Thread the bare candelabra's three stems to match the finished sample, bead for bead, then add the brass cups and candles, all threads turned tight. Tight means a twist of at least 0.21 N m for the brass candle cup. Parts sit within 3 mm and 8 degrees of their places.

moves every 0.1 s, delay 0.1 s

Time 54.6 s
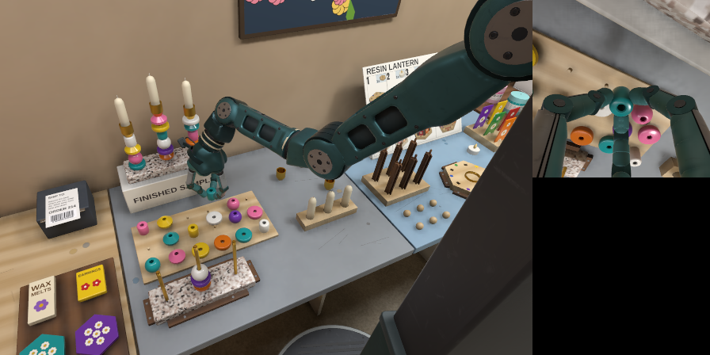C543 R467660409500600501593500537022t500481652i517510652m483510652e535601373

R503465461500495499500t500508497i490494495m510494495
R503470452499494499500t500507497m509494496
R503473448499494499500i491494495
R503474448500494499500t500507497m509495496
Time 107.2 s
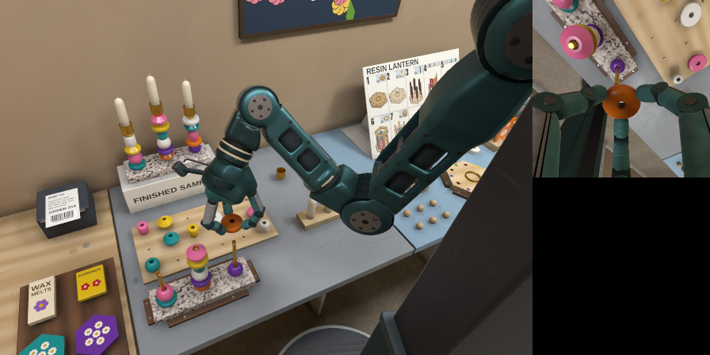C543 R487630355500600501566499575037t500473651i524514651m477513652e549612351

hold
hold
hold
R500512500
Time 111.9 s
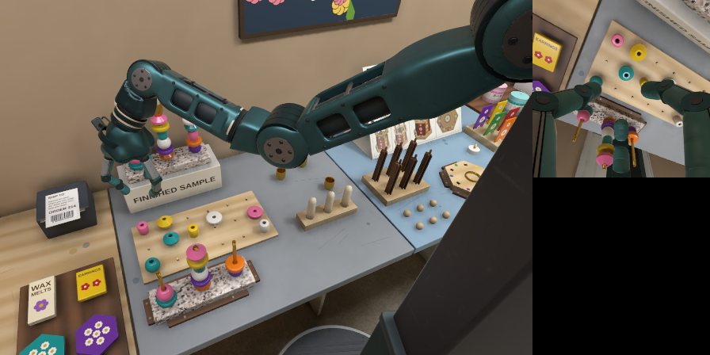C543 R430631383502600500593498537051t500466653i529517653m471517653e507580367

R482498508501504502500
R492500504
hold
R500501500
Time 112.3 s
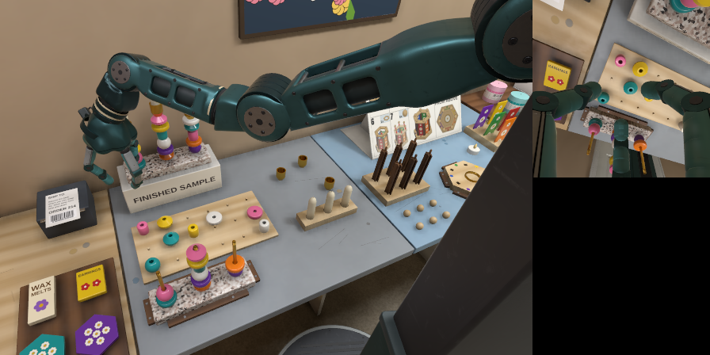C543 R426630386501600500594499534051t500466653i529517653m471517653e504575368

R500500500500500500500
hold
hold
hold
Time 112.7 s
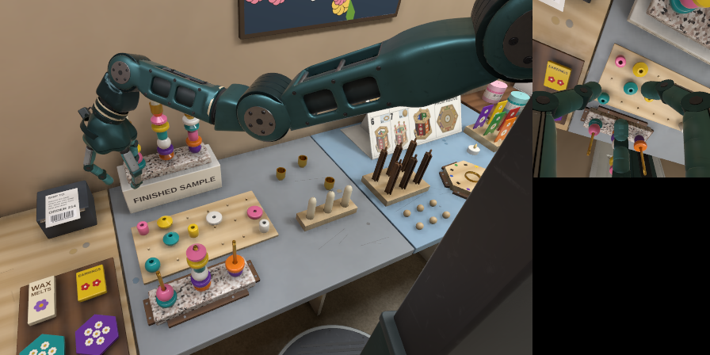C543 R426630386501600500594499534051t500466653i529517653m471517653e504574369

R500504500e500503500
R500510500e500509500
R500516500e500517500
R500522500e500522500
R500527501e500523500
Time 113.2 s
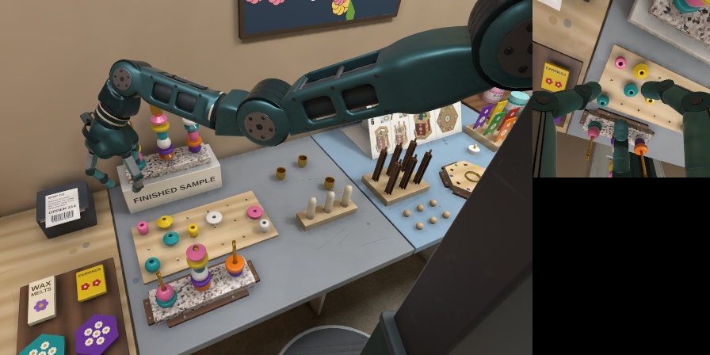C543 R426635386501600500594499534051t500466653i529517653m471517653e504581368

R500528500e500523500
R500525500e500523500
R500522500e500523500
R500522500e500523500
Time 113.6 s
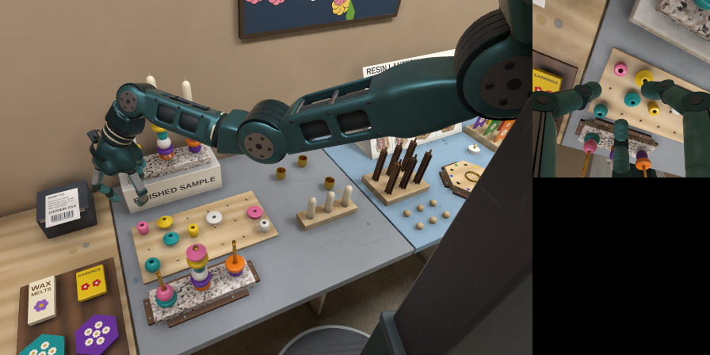C543 R426648386501600500594499534051t500466653i529517653m471517653e504590369

R500522500e500523500
R500522500e501523500
R500522500e501523500
R501523500e501523500
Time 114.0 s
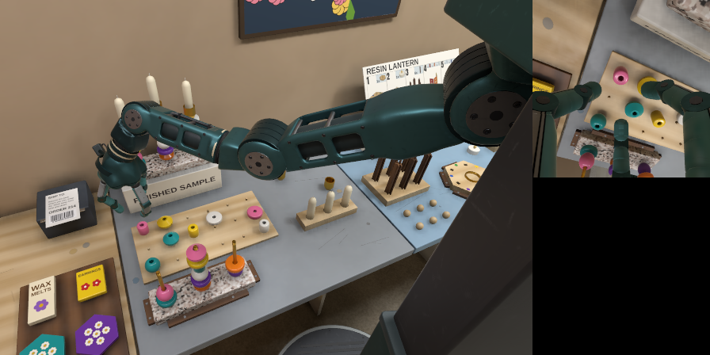C543 R425658386501600500594499534051t500466653i529517653m471517653e504600369

R501522500e500522500
R500519500e500521500
R500515500e500521500
R500509500e500515500
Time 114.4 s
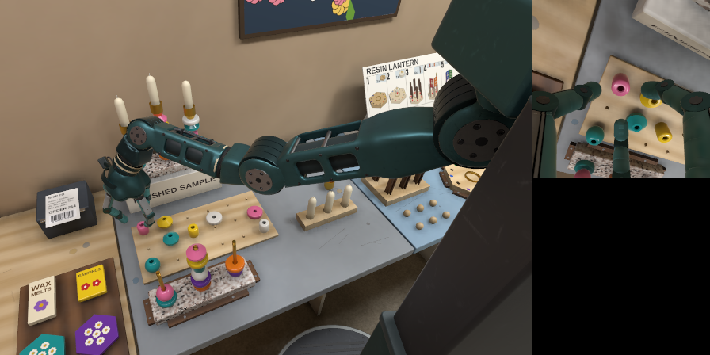C543 R426666386501600500594499534051t500466653i529517653m471517653e504609369

hold
hold
hold
hold
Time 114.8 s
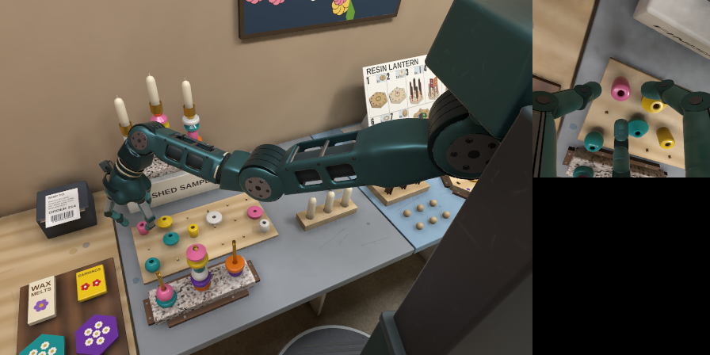C543 R426666386501600500594499534051t500466653i529517653m471517653e504611369

R500507500t500503500i498499500m503498500
R499513501t500505500i495497500m505497500
R499515501t500505500
R500513500t500504499i495497498m505497498
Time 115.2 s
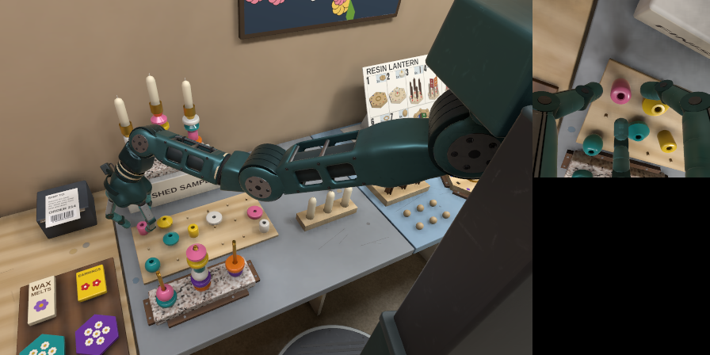C543 R425671386501600500594499534043t500470653i526515653m474515653e503610369

R500510500t500510497i488493495m513493495
R500507500t500501500i499500500m501500500
R500503500
hold
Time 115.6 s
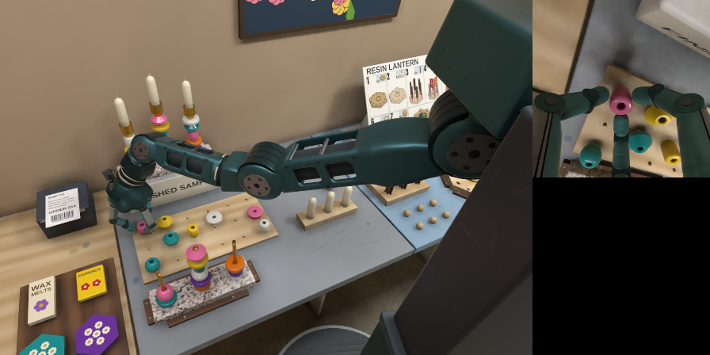C543 R425674386501600500594499534030t500475651i520512651m481511651e503609369

hold
hold
R500500500t500505500i496498500m504497500
hold
Rt500505500
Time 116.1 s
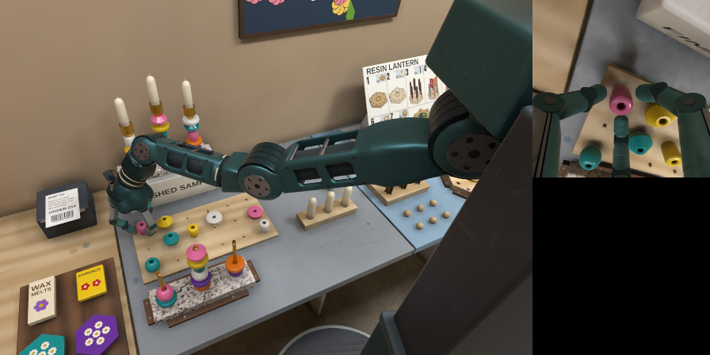C543 R425674386501600500594499534032t500476652i521512652m479512653e503609369

Rt500505500i496498500m505497500
Rt500502500i498499500m501499500
Rt500506497i492495496m508495496
Rt500512494i484491491m516491491
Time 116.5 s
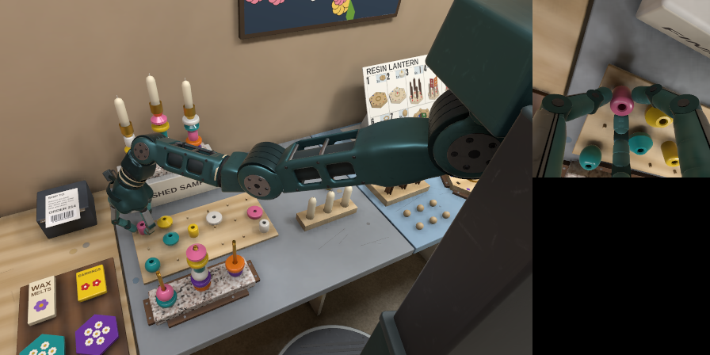C543 R425674386501600500594499534025t500480652i519511652m482510653e503609369

Rt500513494i483490491m517490491
Rt500516493i480488489m520488488
Rt500518491i478487487m522487486
hold
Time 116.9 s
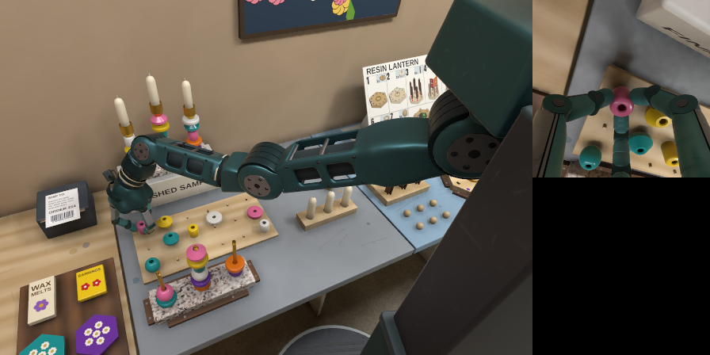C543 R425674386501600500594499534020t500482651i517510651m484509651e503609369

Rt500516492i479488488m521488487
Ri480488488m520488488
R500498500t500515493i481489489m519489489
R500494500e500495500
R500487500t500514493e500487500
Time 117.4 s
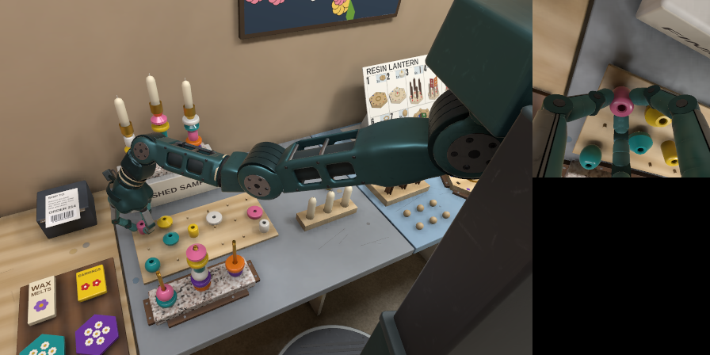C543 R425673386501600500594499534020t500482651i517510651m484509651e503609369

R500480500i482489490e501481500
R501475500e501480500
R501474500e501480500
R500477500e500480500
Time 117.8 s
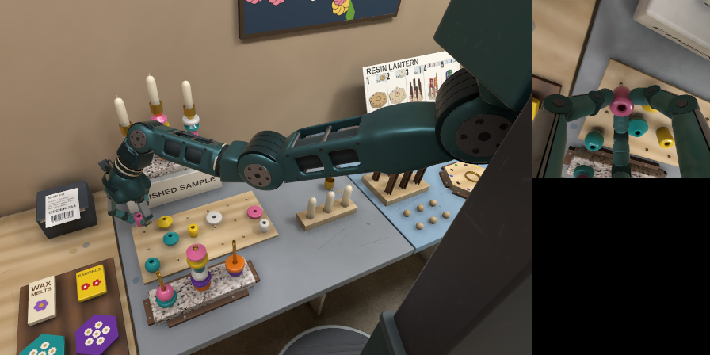C543 R425663386501600500594499534021t500482651i517510651m484509651e503601369

R500481500e500480500
R500481500m518489490e500480500
R500481500e500480500
R500480500e500481500
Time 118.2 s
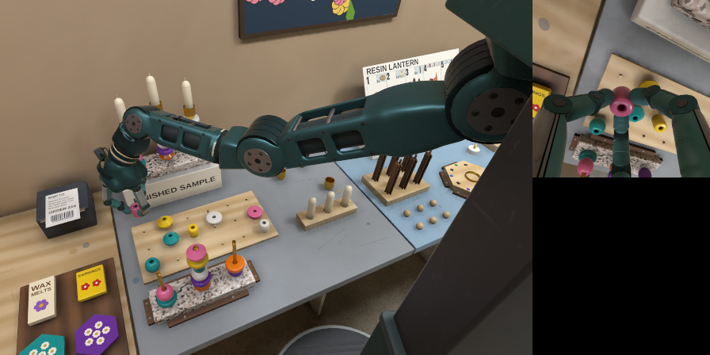C543 R425655386501600500594499534021t500482651i517510651m484509651e503592369

R501481500e500481500
R500479500e501480500
R500480500e500480500
R500481500e500480500
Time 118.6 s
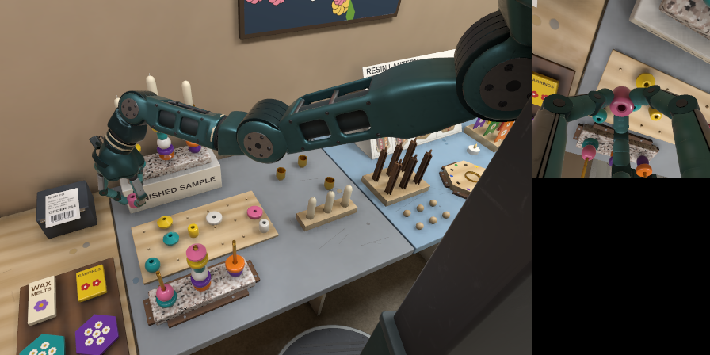C543 R425645386501600500594499534021t500482651i517510651m484509651e503584369

R501481500e500480500
R500481500t500513494i483490491m517490490e500479500
R500484500e500480500
R500489500e500483500
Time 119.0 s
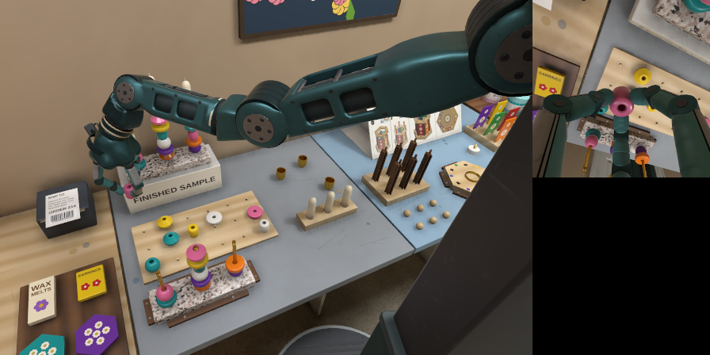C543 R425638386501600500594499534021t500482651i517510651m484509651e503576369

Re500491500
hold
R500500500
hold
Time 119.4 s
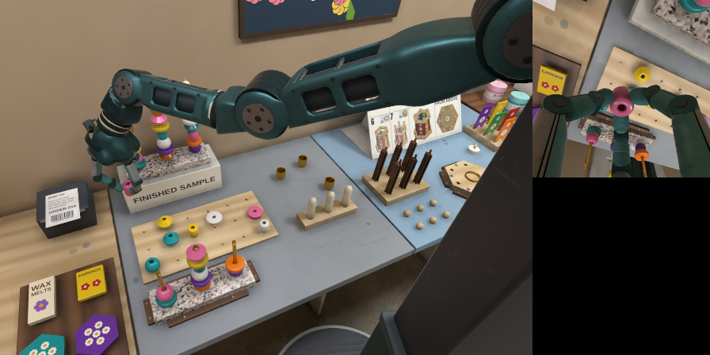C543 R425638386501600500594499534021t500482651i517510651m484509651e503573369

hold
R509499496500498500500
R519497491500496500500
R530496486500493500500
R538494483500491500500
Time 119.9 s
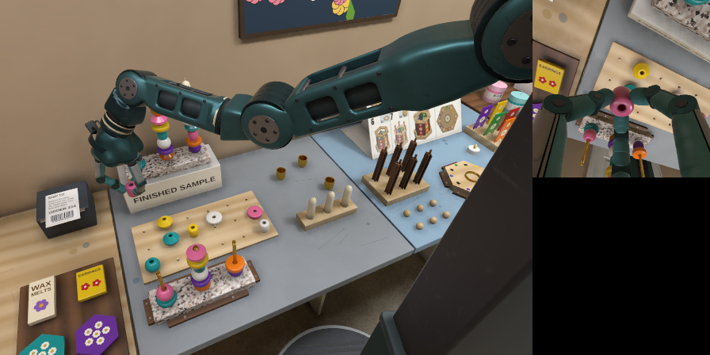C543 R430637383501600501593499538021t500482651i517510651m484509651e510584366

R544494480500490500500
R547494478499489499500
R547494478499489499500
R547494478500489499500
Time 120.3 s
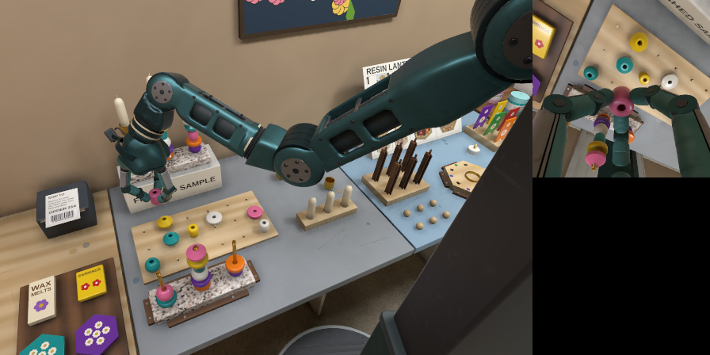C543 R451634373500600500585500553021t500482651i517510651m484509651e524599361

R548494478500489499500
R548494477500488498500
R548494477499488498500
R546494478499489499500
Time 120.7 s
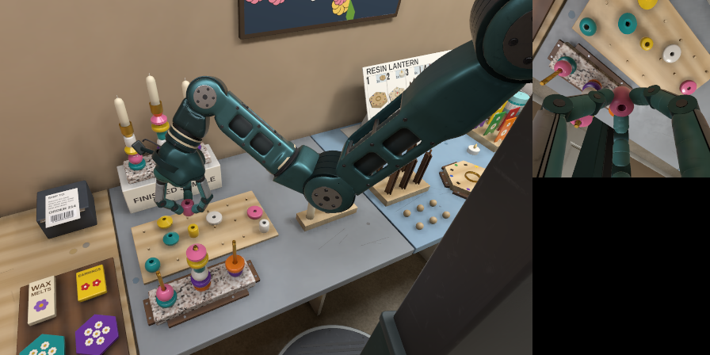C543 R468632364500600501577499564021t500482651i517510651m484509651e537607355

R542495480500490499500
R537496483500491499500
R527497487499493499500
R518498491499496499500
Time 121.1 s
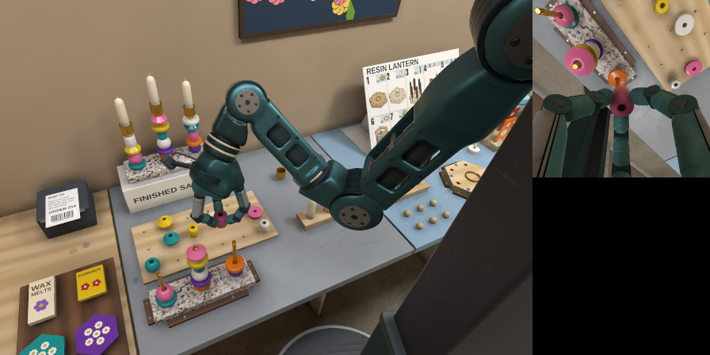C543 R485630356499600501567500574021t500482651i517510651m484509651e547612351

R508499496500498499500
R502500499500499499500
hold
hold
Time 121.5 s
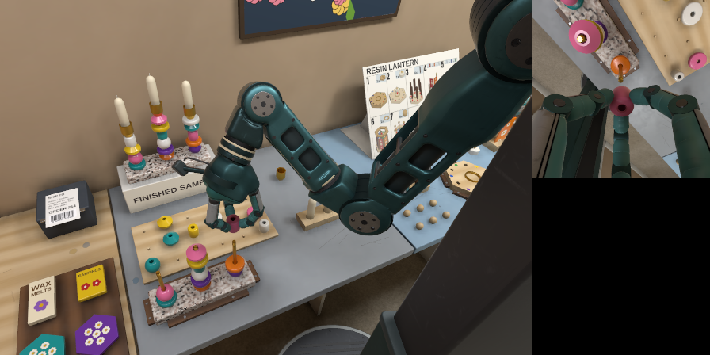C543 R488629354500600501565499576021t500482651i517510651m484509651e549612351

R500508500
R500516499
R500519499
R499517500
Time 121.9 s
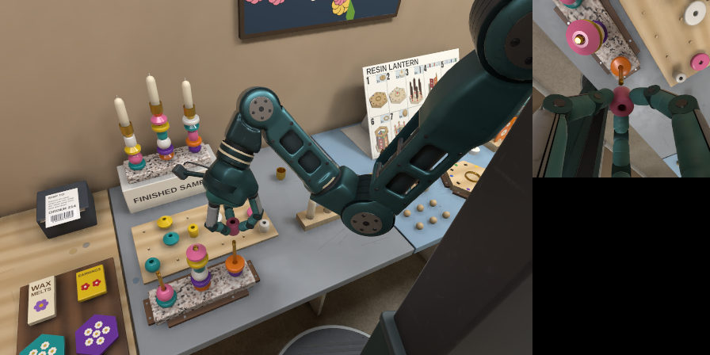C543 R487635354501600501565499576021t500482651i517510651m484509651e551613350

R500514500
R500510500
R500508500
R500509500
